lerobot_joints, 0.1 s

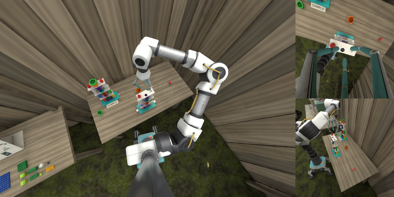R joints 133 35 -102 98 -58 97 -32, 451 -72 435, -1 0 -100, 5 -100 0, 44, tips 0 -29 200, 24 14 200, -24 14 200. Torso joints 284. Base. Camera 112 -18 1083, 35 -8 -93, -23 -97 0
{"j1.pos": 132.9, "j2.pos": 34.8, "j3.pos": -101.8, "j4.pos": 97.6, "j5.pos": -57.9, "j6.pos": 96.8, "j7.pos": -31.7, "grip.pos": 25, "thumb_x.pos": 0.0, "thumb_y.pos": -28.8, "thumb_z.pos": 199.5, "index_x.pos": 24.4, "index_y.pos": 14.2, "index_z.pos": 199.6, "middle_x.pos": -24.3, "middle_y.pos": 14.1, "middle_z.pos": 199.6, "t1.pos": 283.8, "forward.pos": 0.0, "left.pos": 0.0, "turn_left.pos": 0.0}

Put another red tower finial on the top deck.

{"j1.pos": 132.7, "j2.pos": 40.1, "j3.pos": -106.3, "j4.pos": 94.8, "j5.pos": -60.5, "j6.pos": 97.4, "j7.pos": -27.4, "grip.pos": 28, "thumb_x.pos": 0.0, "thumb_y.pos": -30.6, "thumb_z.pos": 199.1, "index_x.pos": 26.6, "index_y.pos": 15.5, "index_z.pos": 199.5, "middle_x.pos": -26.5, "middle_y.pos": 15.4, "middle_z.pos": 199.2, "t1.pos": 283.6, "forward.pos": -0.1, "left.pos": -0.1, "turn_left.pos": 0.0}
